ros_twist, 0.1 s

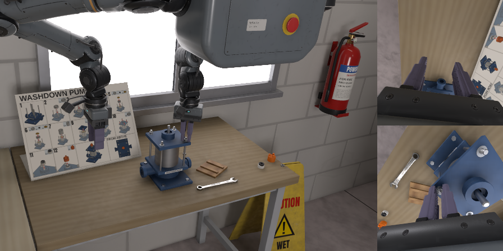R 308 -50 952, 0 0 -100, 59 81 0, 12. L 313 270 988, 0 0 -100, 100 0 0, 50. Base. Camera -747 577 1570, 78 -47 -42, -48 -87 9

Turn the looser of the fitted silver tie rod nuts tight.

right_twist: {linear: {x: 0.000, y: 0.010, z: 0.000}, angular: {x: 0.02, y: 0.00, z: -1.74}}
right_gripper: {position: 0.007}
left_twist: {linear: {x: 0.000, y: 0.000, z: 0.000}, angular: {x: 0.00, y: 0.00, z: 0.00}}
left_gripper: {position: 0.050}
cmd_vel: {linear: {x: 0.000, y: 0.000}, angular: {z: 0.00}}
